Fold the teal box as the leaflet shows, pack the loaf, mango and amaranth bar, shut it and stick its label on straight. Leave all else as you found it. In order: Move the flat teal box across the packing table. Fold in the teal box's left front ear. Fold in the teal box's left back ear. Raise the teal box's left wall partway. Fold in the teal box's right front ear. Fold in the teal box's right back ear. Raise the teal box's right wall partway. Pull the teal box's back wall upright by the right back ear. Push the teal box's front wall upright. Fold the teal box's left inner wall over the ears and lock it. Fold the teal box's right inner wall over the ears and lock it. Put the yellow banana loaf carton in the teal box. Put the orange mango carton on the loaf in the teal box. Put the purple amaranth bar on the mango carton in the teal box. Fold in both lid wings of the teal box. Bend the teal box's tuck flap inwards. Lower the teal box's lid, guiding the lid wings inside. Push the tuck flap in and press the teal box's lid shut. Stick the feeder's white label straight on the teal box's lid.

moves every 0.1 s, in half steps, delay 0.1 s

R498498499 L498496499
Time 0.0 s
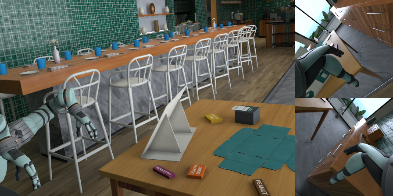C516 R391619451500600500584500446081t513490603i518589604m503590605e334567398 L416624549500600500416500555081t513510603i518411604m503410605e357607618

R496492499 L496492501
R494478501500500498500e490474509 L494480501500500498500e497476503
R494464501e481450515 L494466501e493454506
R492452502e478440518 L492454502e498440507
R494448501e480442517 L494446501e503440505
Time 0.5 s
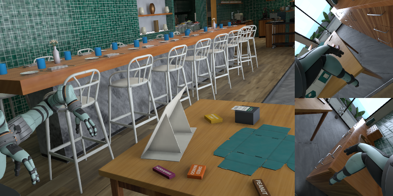C516 R390613451500600499584499446081t513490603i518589604m503590605e331561400 L416619549501600499416501555081t513510603i518411604m503410605e356602619

R498450500e483446516 L498448499e505444505
R500460498e486454512 L500460498e503452505
R498462499e488458511 L500462498e501454506
R498462499500500498500e490460511 L498462499500500498500e501458506
R498464499e490458511 L496462499e501456506
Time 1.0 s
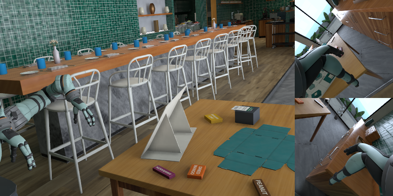C516 R390601451500600500584499446081t513490603i518589604m503590605e326546404 L416607549501600499416501555081t513510603i518411604m503410605e356588621

R496462499e491456513 L496460501e503452505
R496458501e489454513 L498456500e505448503
R500456498500500500500e489454513 L498456499e507450502
R499458496e491456513 L498456499e507452502
R498458499e491454513 L500456498500500500500e505450503
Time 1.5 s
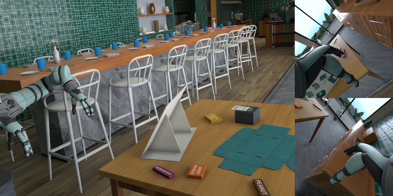C516 R390590451501600499584499445081t513490603i518589604m503590605e322533407 L415596550501600499416502555081t513510603i518411604m503410605e356575622

R498460499e491454513 L498458499e506450501
R500460498e491454515 L498458499e506452501
R500462498502500501500e493456514 L498462499500500500500e506456501
R500474498e497464511 L500472498e506462501
R500488498e500480508 L500484498502500501500e508480500
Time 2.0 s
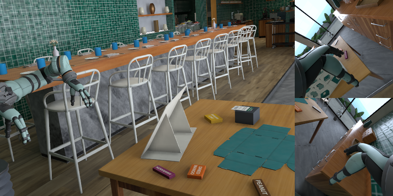C516 R390580451500600500584500446081t513490603i518589604m503590605e319520411 L416586549501600499416501555081t513510603i518411604m503410605e357562623

hold
hold
hold
R496494499
hold
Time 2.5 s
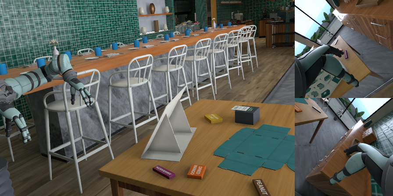C516 R391580450500600500584500446081t513490603i518589604m503590605e319518412 L416585549500600500416500555081t513510603i518411604m503410605e358559622

B500502500
B499506500
B497513500
B495521500
B494528500
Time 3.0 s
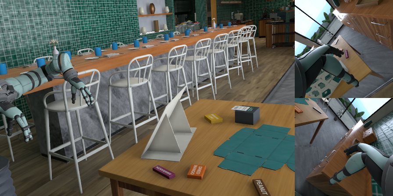C516 R392580453500600501584500446081t513490603i518589604m503590605e320517414 L417585552500600501416500555081t513510603i518411604m503410605e359560625

B493534501
B491540501
B490546500
B489550500
B488555500
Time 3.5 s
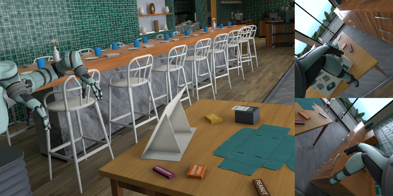C516 R400580475500600500584500446081t513490603i518589604m503590605e327517433 L425585573500600500416500555081t513510603i518411604m503410605e366560644

B487560501
L499498502 B487563501
B486566501
B485568500
B485569500
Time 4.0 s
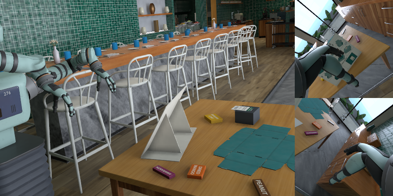C516 R412580508500600500584500446081t513490603i518589604m503590605e340517465 L438585606500600500416500554081t513510603i518411604m503410605e378560676

B485570501
B485570501
B485568500
B486567500
B486565501
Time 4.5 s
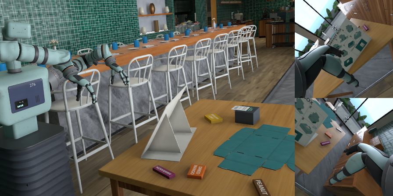C516 R426580545500600500584500446081t513490603i518589604m503590605e353517502 L451585643500600500416500554081t513510603i518411604m503410605e392559713

B487562501
B488558500
B488554500
B489548501
B491543501
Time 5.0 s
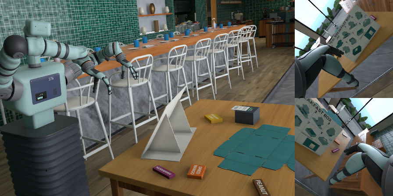C516 R438580576500600500584500446081t513490603i518589604m503590605e365517533 L463585675500600500416500554081t513510603i518411604m503410605e404559745

B492537500
B493531500
B495524500
B497518500
B498511500
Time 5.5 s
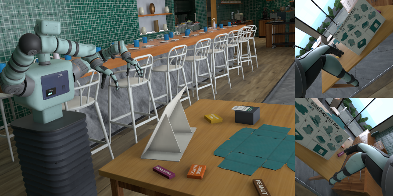C516 R444580593500600500584500446081t513490603i518589604m503590605e372517552 L469585692500600500416500554081t513510603i518411604m503410605e410559763

hold
hold
L496498501500498498500m500501500
L505510528498486492500t500494501i500506501m500506500
L514526558499474486500t500489501i500511501m500512500
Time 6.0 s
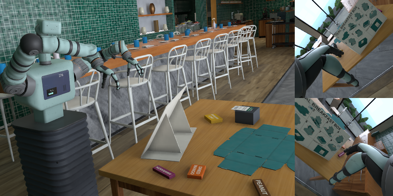C516 R445580593500600500584500446081t513490603i518589604m503590605e373517554 L470586693501600500415501552081t513510603i518411604m503411605e411560766

L517532570498468484500t500489501i500512501m500512500
L519532567498468484500t500488500i500511500m500512500
L517530562500468484500t500489500i500511500m500512500
L517530560500468484500t500488500i500511500m500512500
L517530562498468484500t500496500i500501500m500501500
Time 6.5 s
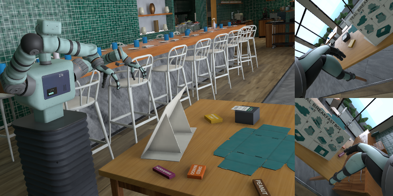C516 R445580594500600500584500446081t513490603i518589604m503590605e373517555 L476595712516599500404515525051t513493605i518430606m504430605e399571770

L518530564498468484500t501483498i500509499m500505499
L518530566500468482500t500498500i500504500m500504500
L518532566500468482500i500502500m500503500
L518532564498468484500t501488497i500510498m500506499
L517530562498468484500t499500500i500501500m500501500
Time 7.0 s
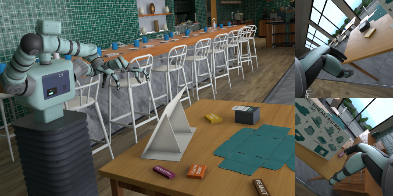C516 R445580594500600500584500446081t513490603i518589604m503590605e373517555 L482605730530595505405530495036t513485604i518436605m504436605e388584770

L517530562500466484500t500502500i500499500
L518532564500466484500
L518532564498468484500
L520530563498468482500
L520530563500468482500
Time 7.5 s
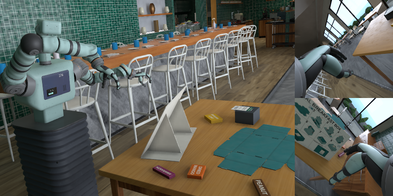C516 R445580594500600500584500446081t513490603i518589604m503590605e373517554 L488614748541590514416543466035t513484604i518437605m504437605e384599765

L520530563500468484500
L520530563498468484500e511548469
L518528557498470484500e515542469
L509516535500480490500e512528481
L501502512501492496500
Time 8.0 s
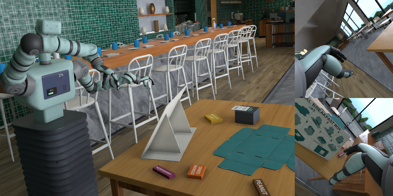C516 R445580594500600500584500446081t513490603i518589604m503590605e373517555 L494623764548584526436554445035t513485604i518437605m504437605e385613757

hold
hold
hold
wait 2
L496494501
hold
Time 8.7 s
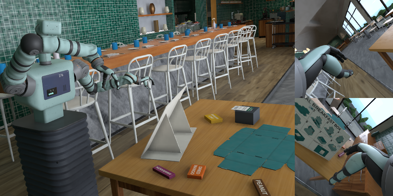C516 R445580594500600500584500446081t513490603i518589604m503590605e373518554 L494623765548583527438554444035t513485604i518437605m504437605e386614756

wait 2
R496498501
R494504510507500502500
R491516523519500503500
R485526541534498506500e508526482
R478530561550500510500e509534477
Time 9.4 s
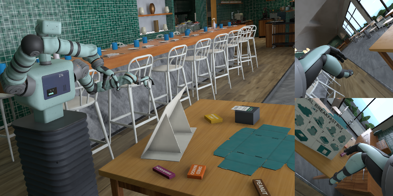C516 R444582597498600507584505446081t513490603i518589604m503590605e374520553 L494623765548583527438554444035t513485604i518437605m504437605e386614756

R469530582565502515500e511550469
R462520598579506520500e511566460
R458500605593510527500e507578455
R454472606609516531500e500590451
R457438593618524537500e493602448
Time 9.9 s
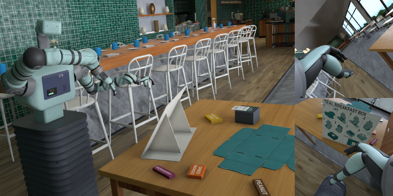C516 R436587622485574565578550461081t513490603i518589604m503590605e377534545 L494623765548583527438554444035t513485604i518437605m504437605e386614756

R467404566624530544500e486614450
R484378529632536552500e474620451
R503366479638540557500e460624454
R520372423639544563500e449630461
R537394367638548569500e434632467
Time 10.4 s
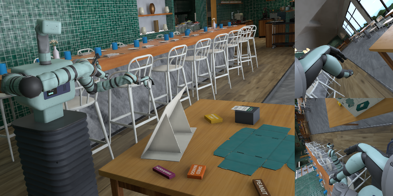C516 R431558636505464593542585530081t513490603i518589604m503590605e371562532 L494623765548583527438554444035t513485604i518437605m504437605e386614756

R544434320637550573500 L498494499
R539488289635552578500
R523546276631552579500e400616496
R500596282625552581500e395610507
R472636301617550580500e389596517
